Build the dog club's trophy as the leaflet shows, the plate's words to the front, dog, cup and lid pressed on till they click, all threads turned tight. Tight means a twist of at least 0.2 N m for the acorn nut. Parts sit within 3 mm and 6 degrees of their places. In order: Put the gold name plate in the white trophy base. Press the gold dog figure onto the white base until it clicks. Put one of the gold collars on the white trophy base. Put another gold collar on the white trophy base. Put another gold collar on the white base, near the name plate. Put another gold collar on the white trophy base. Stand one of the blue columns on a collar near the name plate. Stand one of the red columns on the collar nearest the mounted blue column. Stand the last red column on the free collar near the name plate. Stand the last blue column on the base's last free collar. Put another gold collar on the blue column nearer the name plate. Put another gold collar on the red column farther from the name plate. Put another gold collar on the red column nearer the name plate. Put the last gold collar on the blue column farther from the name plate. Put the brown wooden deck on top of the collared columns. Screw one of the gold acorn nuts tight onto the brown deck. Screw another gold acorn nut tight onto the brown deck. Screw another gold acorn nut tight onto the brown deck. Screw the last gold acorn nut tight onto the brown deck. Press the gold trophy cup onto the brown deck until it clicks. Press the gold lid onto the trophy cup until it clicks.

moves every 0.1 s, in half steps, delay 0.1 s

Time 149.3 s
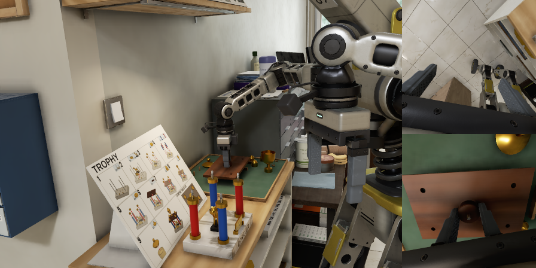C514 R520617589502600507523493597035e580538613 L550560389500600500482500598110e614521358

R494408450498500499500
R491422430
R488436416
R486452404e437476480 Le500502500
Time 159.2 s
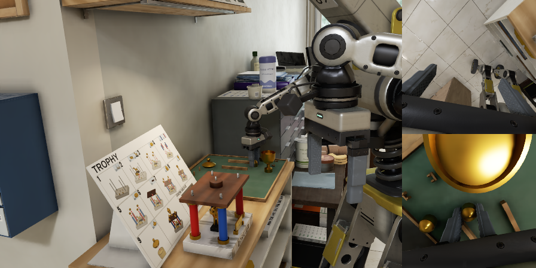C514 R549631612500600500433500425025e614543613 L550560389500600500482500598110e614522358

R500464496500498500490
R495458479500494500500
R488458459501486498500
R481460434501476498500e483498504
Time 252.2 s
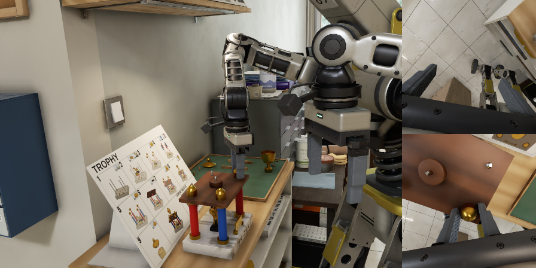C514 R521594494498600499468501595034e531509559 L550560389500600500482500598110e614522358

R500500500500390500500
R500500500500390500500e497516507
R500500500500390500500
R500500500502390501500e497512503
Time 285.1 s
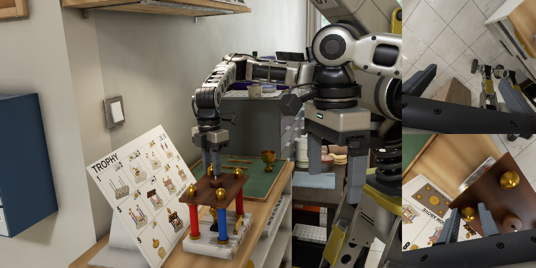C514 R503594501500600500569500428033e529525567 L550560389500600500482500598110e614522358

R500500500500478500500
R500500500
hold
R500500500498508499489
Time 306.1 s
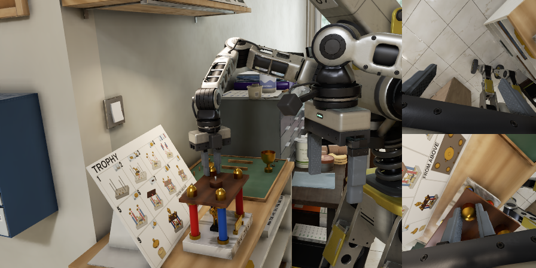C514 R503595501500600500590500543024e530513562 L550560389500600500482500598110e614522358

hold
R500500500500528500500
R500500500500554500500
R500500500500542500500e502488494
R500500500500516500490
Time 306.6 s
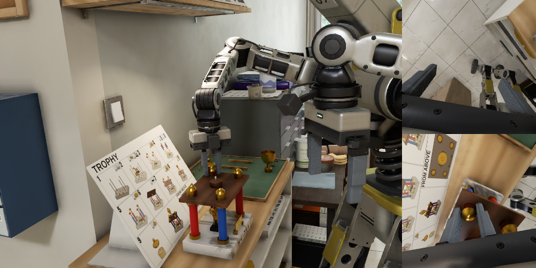C514 R503595501500600500598500522026e530512562 L550560389500600500482500598110e614522358

hold
hold
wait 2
R500500500500502500512
hold
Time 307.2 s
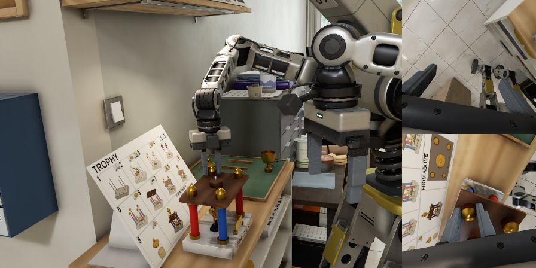C514 R503595501500600500598500519027e530511562 L550560389500600500482500598110e614522358

hold
hold
R500490500
R500470500
R503456503
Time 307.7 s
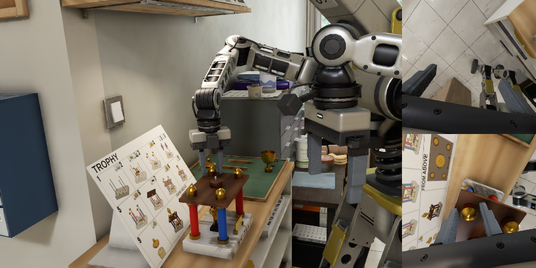C514 R503594501500600500598500518038e531511562 L550560389500600500482500598110e614522358

R505452509
R511462526500500500505
R522486547
R530506570500500500507
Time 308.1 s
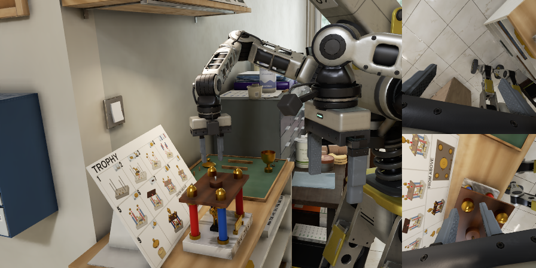C514 R505585504500600500598500519042e534507566 L550560389500600500482500598110e614522358

R538514584
R544514590501500498505
R545516593e554542592
R543516592501500498506e561564595
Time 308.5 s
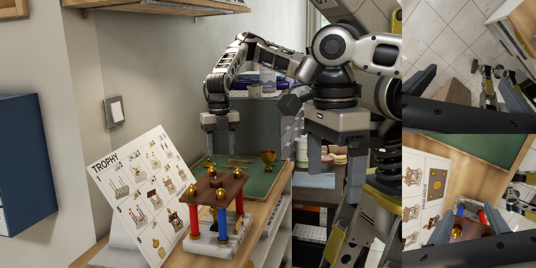C514 R513587521500600500598500519054e542509583 L550560389500600500482500598110e614522358

R542516594e573566589
R545516593502500501508e584564581
R546518591e594564572
R548516592500500500507
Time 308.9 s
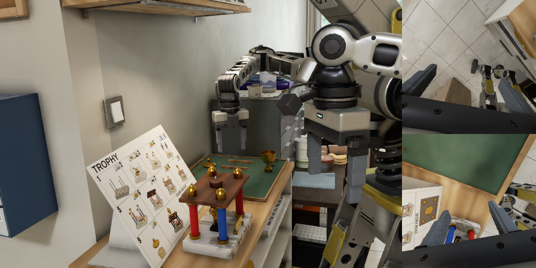C514 R523590542500600500598500519068e559523603 L550560389500600500482500598110e614522358

R550516591
R554516588
R556516587
R559516585
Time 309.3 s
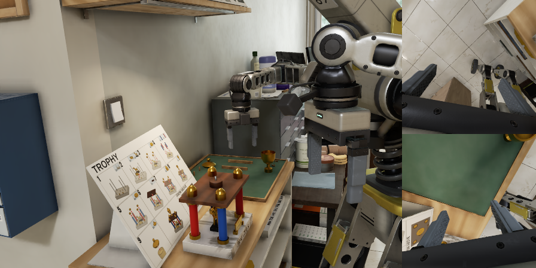C514 R534594561499600499598501518075e584539614 L550560389500600500482500598110e614522358

R562516582
R564516579
R566516578e612518473
R564514572e600504469
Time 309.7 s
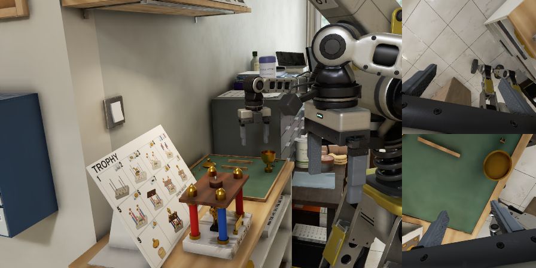C514 R547597579500600499598501518075e611552612 L550560389500600500482500598110e614522358

R557512563e587492470
R541516544e558482478
R523522524501498498500
R509520510
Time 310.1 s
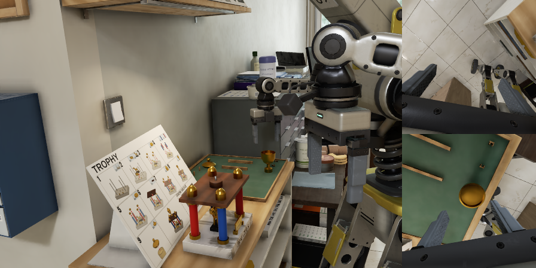C514 R559601592500600499598500519075e630551606 L551560389500600500482500598110e614522358

hold
hold
hold
R500516500502502501500
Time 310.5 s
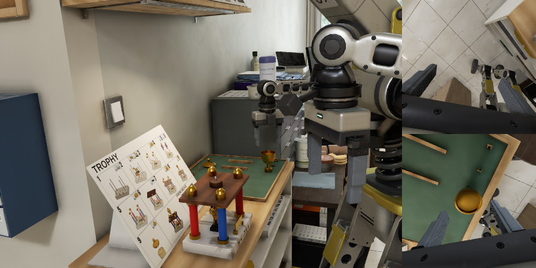C514 R561603593500600499598500519075e631550606 L550560389500600500482500598110e614521358

R497532501
R497546501e500508500
R500552500
R500544500
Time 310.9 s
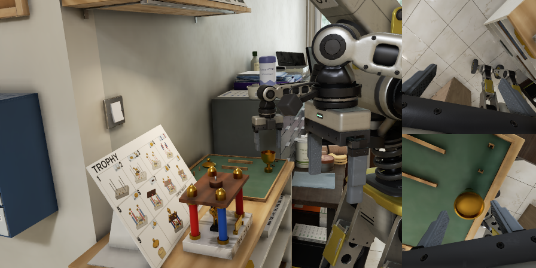C514 R560609594500600500598500519075e631551606 L550560389500600500482500598110e614522358

R500532500
R500516500
R500504500
hold
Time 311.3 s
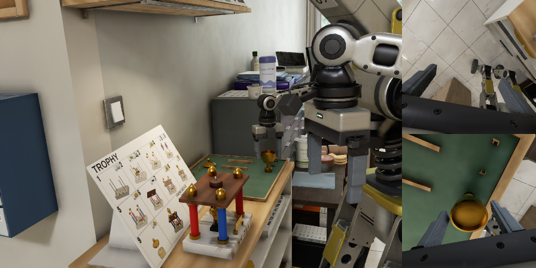C514 R560617594500600500598500519075e630551606 L550560389500600500482500598110e614522358

R500500500500500500473
hold
hold
hold
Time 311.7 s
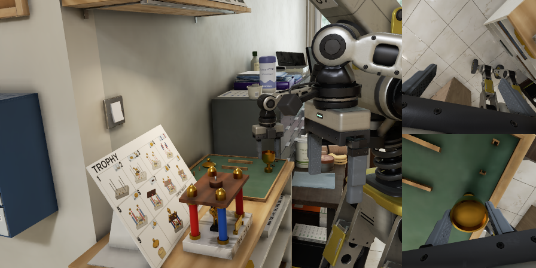C514 R560617594500600500598500519057e630551606 L550560389500600500482500598110e614522358

R500496500
R500480500
R499458497
R490436487500498500500e494502504
R480424475e471500512
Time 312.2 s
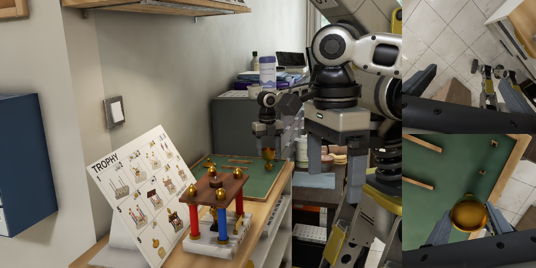C514 R560612593500600500598500519057e631550606 L550560389500600500482500598110e614522358

R463432453500494500500e440492526
R448446435500492500500e411488534
R442454423500492500500e392480535
R443458420500492500500e384472527
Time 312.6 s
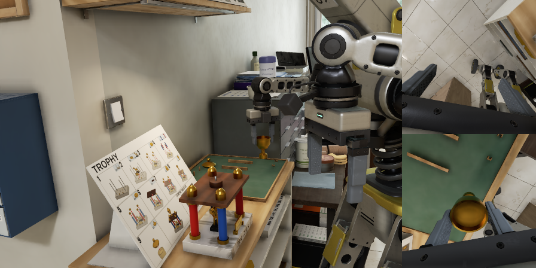C514 R553598584500600501597500522057e619549611 L550560389500600500482500598110e614522358

R445462416500492500500
R446462414500490500500
R448466413498490499500
R451466412497492501500
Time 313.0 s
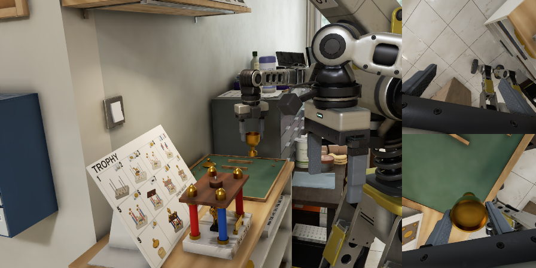C514 R540589566500600501596499529057e592541615 L550560389500600500482500598110e614522358

R454468409499492502500
R455470407499490502500
R456474403498490499500e395446444
R459476402498490499500
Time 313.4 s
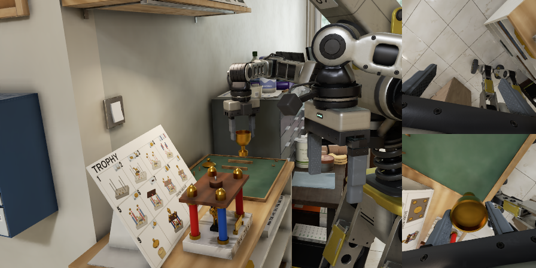C514 R530582546500600501594500535057e566529608 L550560389500600500482500598110e614522358

R461478403499490502500
R463478402499490502500
R463478402500490500500
R463480402498490499500e438470411
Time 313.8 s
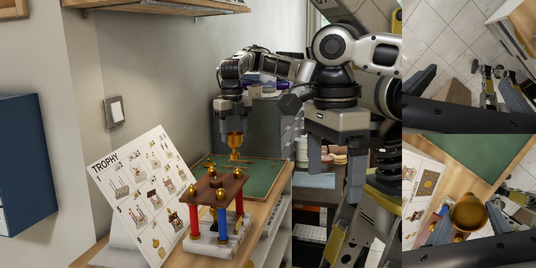C514 R521577524500600501591500542057e546520592 L550560389500600500482500598110e614522358

R463480402497490501500e448472409
R463478402499490502500
R463478402499490502500
R463480404499490502500
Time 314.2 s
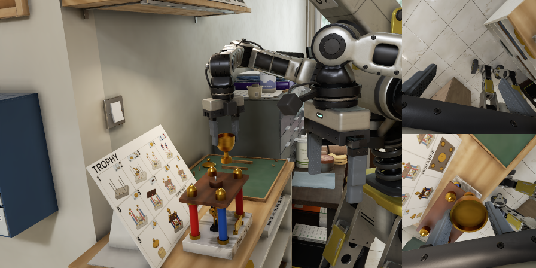C514 R513573503500600501587499549057e533514571 L550560389500600500482500598110e614522358

R467482414499492502500
R474488430500494500500
R483502457
R492514482497498501500
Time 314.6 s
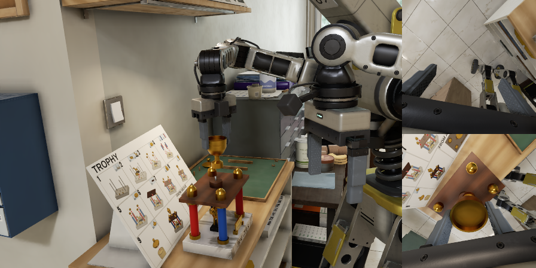C514 R506569484500600501584499554057e528513552 L550560389500600500482500598110e614522358

R497512497
hold
hold
R497508501
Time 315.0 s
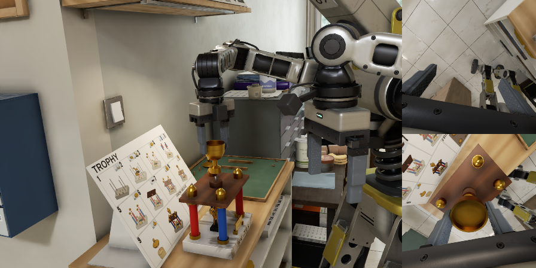C514 R505571481500600500584500555057e527514550 L550560389500600500482500598110e614522358

R497518501503500499500
R499522502e500500496
R500518500e499502497
R500516500e498506499
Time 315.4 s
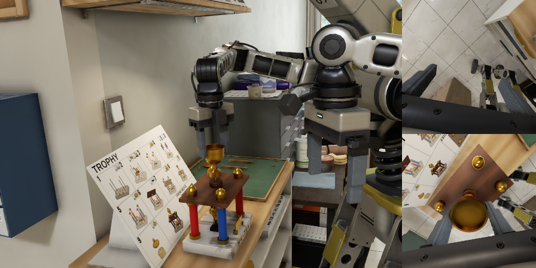C514 R505574481500600501584499555057e527515549 L550560389500600500482500598110e614522358

R500516500
hold
hold
hold
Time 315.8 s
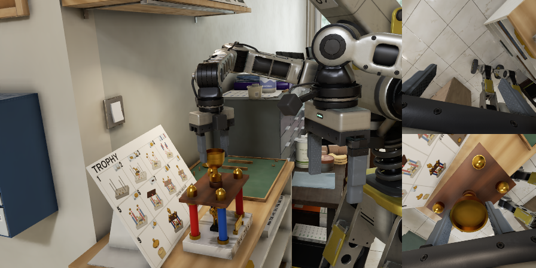C514 R505577481500600501584499555057e526516549 L551560389500600500482500598110e614522358

R500504500500500500511
hold
hold
hold
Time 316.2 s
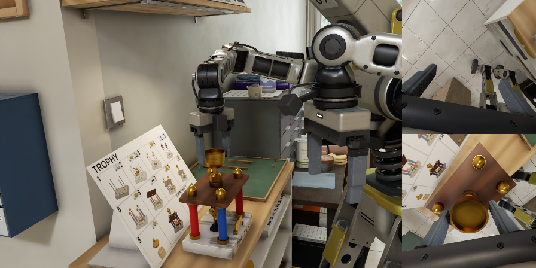C514 R505577481500600501584499555068e526516549 L550560389500600500482500598110e614522358

R500492500
R500480500
R500470500
R500468500
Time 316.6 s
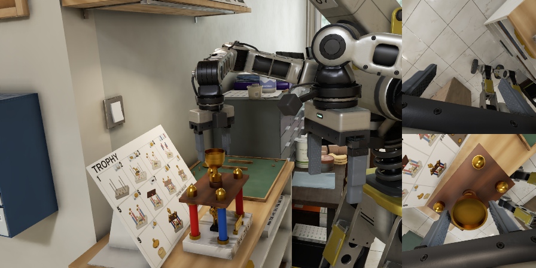C514 R505575481500600501584499555068e526515549 L550560389500600500482500598110e614522358

R500476500
hold
R500498500
R500500500498500499477
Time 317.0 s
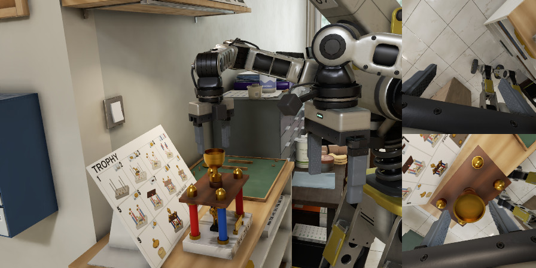C514 R505571481500600501584499555068e527513549 L550560389500600500482500598110e614522358

hold
R500500500500500500500
hold
hold
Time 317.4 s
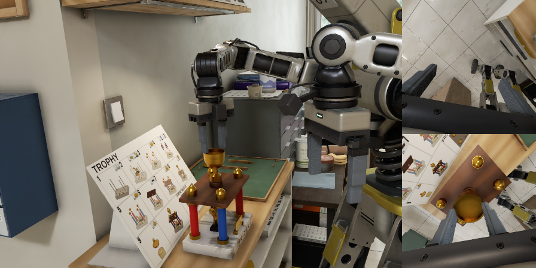C514 R505571481500600500584500555045e527514550 L550560389500600500482500598110e614522358

R500508500
R500518500
R500524500
R500528500
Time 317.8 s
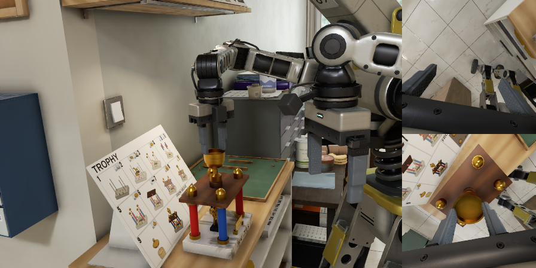C514 R505572481500600500584500555045e527514550 L551560389500600500482500598110e614522358

hold
hold
R499518502
R499510502
R500502500
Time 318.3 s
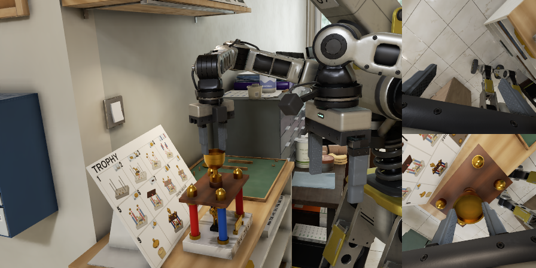C514 R505572481500600500584500555045e527514550 L551560389500600500482500598110e614522358

R500494500500500500523
R500492500
hold
hold
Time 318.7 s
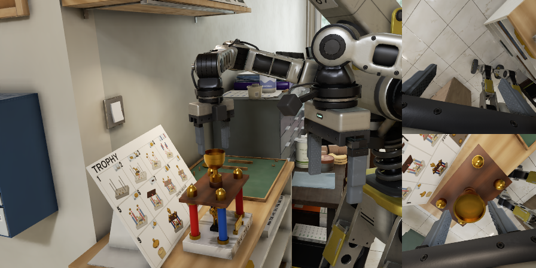C514 R505571481500600500584500555068e527514550 L550560389500600500482500598110e614522358

R497502501
R499514502
R500526500
R500530500
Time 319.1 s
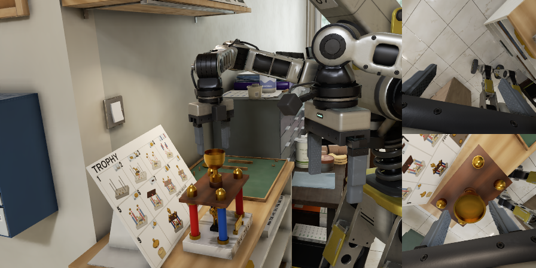C514 R505572481500600500584500555068e527515550 L550560389500600500482500598110e614522358

R500528500e497506497
R500518500
hold
hold
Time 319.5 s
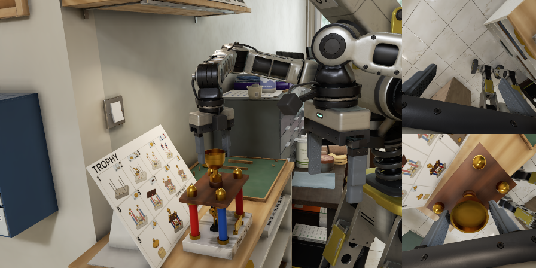C514 R505577481500600500584500555068e526516550 L550560389500600500482500598110e614521358

R500500500503500499480
hold
R500500500500500500500
hold
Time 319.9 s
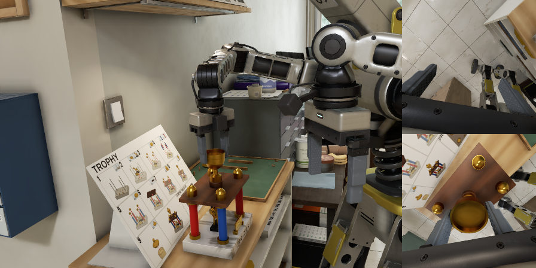C514 R505577482500600501584499555057e526516549 L551560389500600500482500598110e614522358

hold
R498496499
R498494499
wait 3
R498494499499500502513
hold
hold
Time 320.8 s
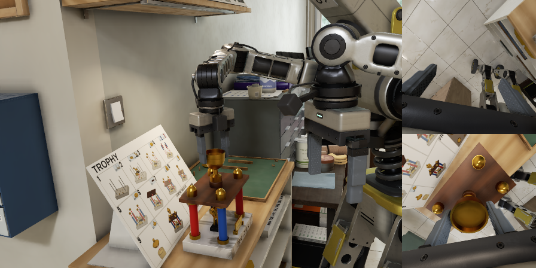C514 R505577481500600501584500555070e526516549 L550560389500600500482500598110e614522358

hold
R500490500
R502468501
R500456506
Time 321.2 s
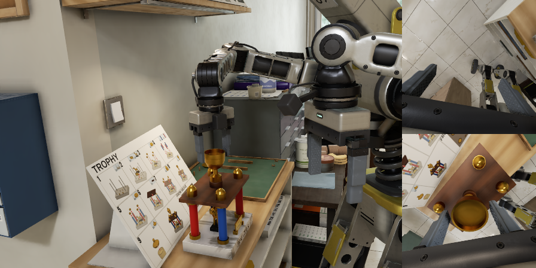C514 R505576481500600501584500555070e526516550 L550560389500600500482500598110e614522358

R497460518
R493476540501500498491
R488498568
R484514590500500500493e517510578
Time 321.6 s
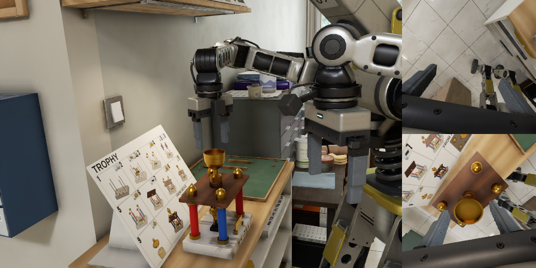C514 R504568486500600501584499555061e528513553 L550560389500600500482500598110e614522358

R481520602e523514584
R482520605500500500494e529516585
R484524606e534516582
R486524606500500500493
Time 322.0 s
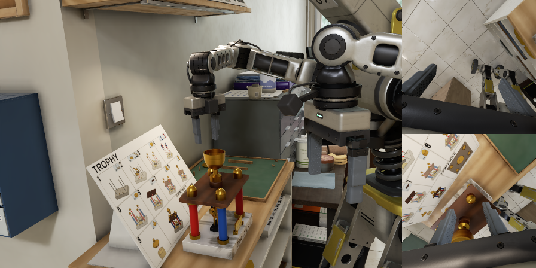C514 R501572507500600501584500555048e533516571 L550560389500600500482500598110e614522358

R488526607
R491528606501500498493
R491530606
R493530605
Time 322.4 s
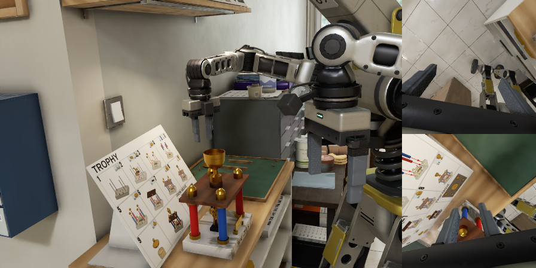C514 R498577530500600500584500555034e542521588 L550560389500600500482500598110e614522358

R496532604
R498532604e549518545
R499534605e550516541
R500536603501500503497
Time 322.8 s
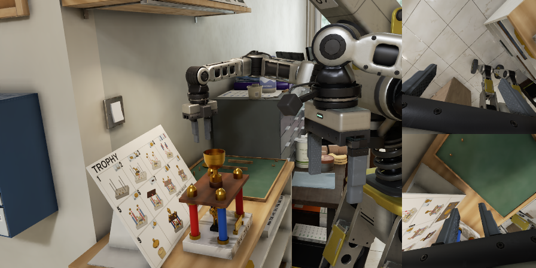C514 R497584554501600500584499555034e552527599 L550560389500600500482500598110e614522358

R503538602
R505538601500500500500
R507540602
R507540602
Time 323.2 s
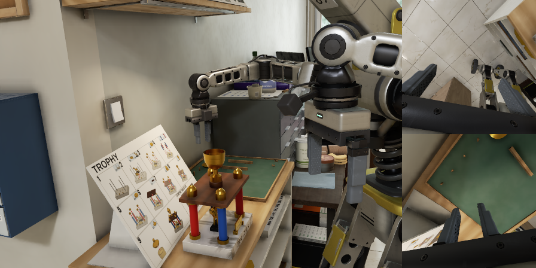C514 R498592576500600500584500555031e563531607 L550560389500600500482500598110e614522358

R507540602
R507540602
R507542602
R508540595
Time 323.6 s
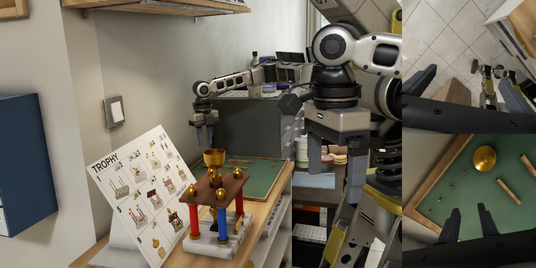C514 R500601599500600500584500555031e570535610 L550560389500600500482500598110e614522358

R508536589
R505532569
R502532539
R499526514
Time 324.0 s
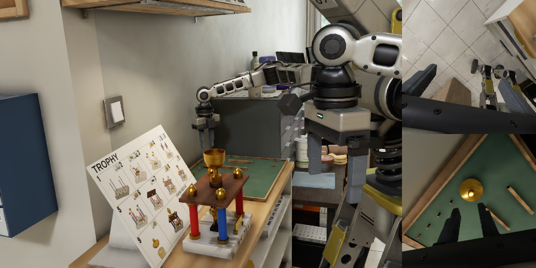C514 R501610618500600500584500555031e571537610 L550560389500600500482500598110e614522358

hold
hold
hold
R503514499e496496500
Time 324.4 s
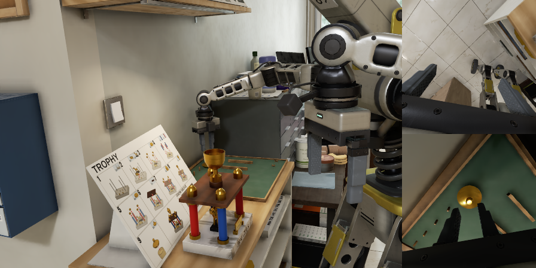C514 R501613619500600500584500555031e570537610 L550560389500600500482500598110e614522358

R503532499e490500498
R501546498e485504494
R501552498500498500500
R502544501
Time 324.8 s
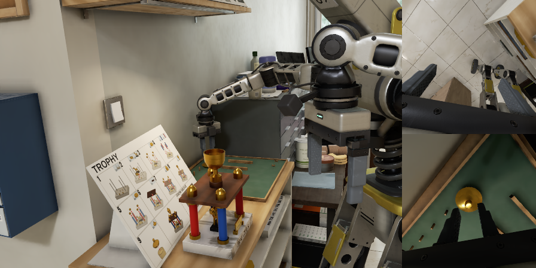C514 R502619619500600500584500555031e568537609 L551560389500600500482500598110e614522358

R502532501
R500516500
hold
hold
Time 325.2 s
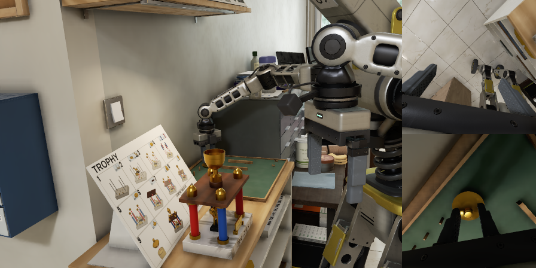C514 R502626619500600500583500555031e565539608 L550560389500600500482500598110e614522358

R500498500500500500469
hold
R500500500
hold
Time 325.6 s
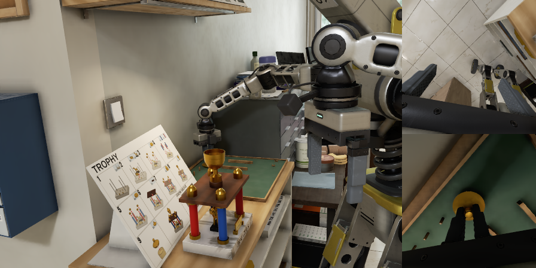C514 R502626619500600500583500555014e565539608 L550560389500600500482500598110e614522358

R500498500
R500480500
R500462496
R500454478
R501454455
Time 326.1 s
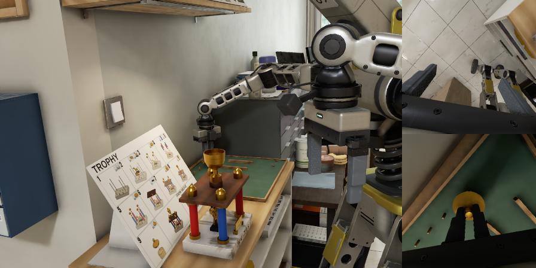C514 R502622619500600501583500555014e567538609 L550560389500600500482500598110e614522358

R503454432
R504456413
R503456405
R502456402
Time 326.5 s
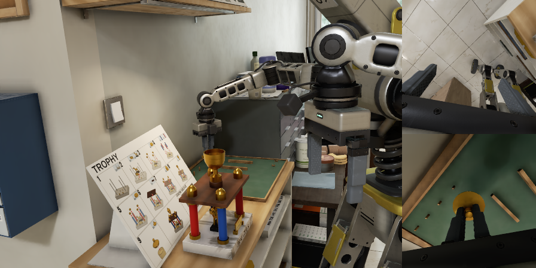C514 R502611602500600501583500555014e571536610 L550560389500600500482500598110e614522358

R502456402
R503456405
R503456405e475482488 Le500502500
R504456403
